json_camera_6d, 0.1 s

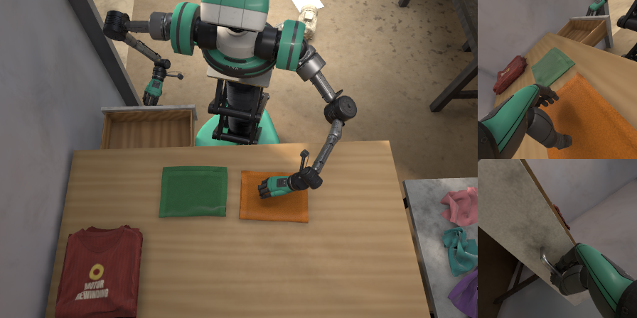R -431 -259 1719, -34 78 53, 2 57 -82, 0, tips 15 39 123, 19 50 125, 4 54 125, -13 57 122, -28 51 110. L 141 120 1349, -1 40 92, 100 8 -3, 77, tips 15 -1 124, 21 -93 125, 4 -93 125, -13 -94 122, -28 -95 107. Base. Camera 2176, 0 -40 -92
{"right": {"position": [-0.431, -0.259, 1.719], "rotation": [0.939, 0.275, 0.206, 0.015, 0.566, -0.824], "gripper": 0.000, "thumb": [0.015, 0.039, 0.123], "index": [0.019, 0.050, 0.125], "middle": [0.004, 0.054, 0.125], "ring": [-0.013, 0.057, 0.122], "little": [-0.028, 0.051, 0.110]}, "left": {"position": [0.141, 0.120, 1.349], "rotation": [0.084, -0.914, 0.397, 0.996, 0.080, -0.027], "gripper": 0.077, "thumb": [0.015, -0.001, 0.124], "index": [0.021, -0.093, 0.125], "middle": [0.004, -0.093, 0.125], "ring": [-0.013, -0.094, 0.122], "little": [-0.028, -0.095, 0.107]}, "base": [0.000, 0.000, 0.000]}

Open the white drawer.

{"right": {"position": [-0.429, -0.270, 1.722], "rotation": [0.940, 0.270, 0.208, 0.013, 0.581, -0.814], "gripper": 0.000, "thumb": [0.019, 0.066, 0.110], "index": [0.020, 0.034, 0.118], "middle": [0.005, 0.048, 0.121], "ring": [-0.012, 0.051, 0.120], "little": [-0.028, 0.051, 0.110]}, "left": {"position": [0.142, 0.119, 1.349], "rotation": [0.084, -0.913, 0.398, 0.996, 0.080, -0.026], "gripper": 0.077, "thumb": [0.015, -0.001, 0.124], "index": [0.021, -0.093, 0.125], "middle": [0.004, -0.093, 0.125], "ring": [-0.013, -0.093, 0.122], "little": [-0.027, -0.095, 0.107]}, "base": [0.000, 0.000, 0.000]}
